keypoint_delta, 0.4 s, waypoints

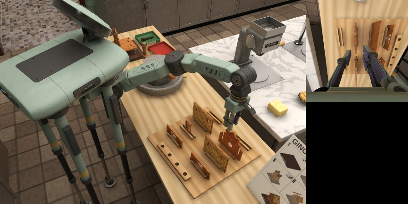R 300 837 732, 0 100 -1, -86 -1 -52, 33. Base. Camera 1045, -3 69 72, 100 5 0

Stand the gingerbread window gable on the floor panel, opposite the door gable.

R512525488501499503502500502 B500500500
